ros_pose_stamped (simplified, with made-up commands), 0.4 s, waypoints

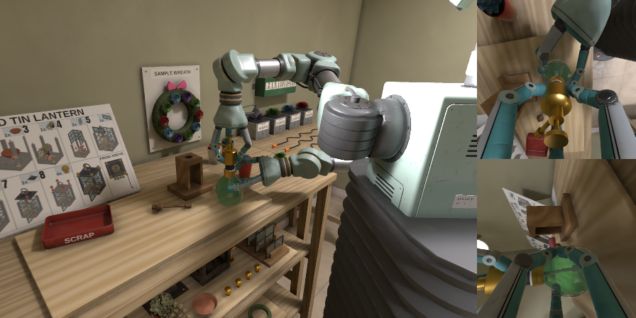R 321 438 76, -1 98 -21, -50 -19 -85, 49, tips 0 -8 147, 9 3 147, -69 39 148. L 284 444 159, 0 0 -100, -40 -92 0, 37, tips 0 26 146, 23 -14 146, -23 -13 146. Base. Camera -471 429 450, 93 -1 -37, 0 -100 2
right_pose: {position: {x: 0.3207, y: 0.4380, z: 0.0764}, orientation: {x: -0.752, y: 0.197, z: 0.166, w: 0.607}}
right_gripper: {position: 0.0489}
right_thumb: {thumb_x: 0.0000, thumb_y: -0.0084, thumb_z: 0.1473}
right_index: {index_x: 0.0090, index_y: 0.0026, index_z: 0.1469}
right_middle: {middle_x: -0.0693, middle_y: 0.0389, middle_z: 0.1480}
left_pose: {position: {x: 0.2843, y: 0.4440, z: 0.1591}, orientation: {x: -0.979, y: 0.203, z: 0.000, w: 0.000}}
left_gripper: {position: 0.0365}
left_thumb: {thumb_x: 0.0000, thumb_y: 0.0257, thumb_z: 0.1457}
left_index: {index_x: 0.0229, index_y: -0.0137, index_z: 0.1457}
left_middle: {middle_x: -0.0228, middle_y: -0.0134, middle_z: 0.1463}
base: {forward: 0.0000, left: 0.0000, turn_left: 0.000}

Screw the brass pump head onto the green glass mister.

right_pose: {position: {x: 0.3207, y: 0.4381, z: 0.0760}, orientation: {x: -0.752, y: 0.197, z: 0.166, w: 0.606}}
right_gripper: {position: 0.0338}
right_thumb: {thumb_x: 0.0000, thumb_y: -0.0077, thumb_z: 0.1470}
right_index: {index_x: -0.0043, index_y: 0.0082, index_z: 0.1422}
right_middle: {middle_x: -0.0520, middle_y: 0.0303, middle_z: 0.1529}
left_pose: {position: {x: 0.2846, y: 0.4444, z: 0.1317}, orientation: {x: -0.979, y: 0.203, z: 0.000, w: 0.000}}
left_gripper: {position: 0.0219}
left_thumb: {thumb_x: 0.0000, thumb_y: 0.0022, thumb_z: 0.1337}
left_index: {index_x: -0.0078, index_y: 0.0027, index_z: 0.1277}
left_middle: {middle_x: 0.0080, middle_y: 0.0048, middle_z: 0.1261}
base: {forward: 0.0001, left: 0.0000, turn_left: 0.000}
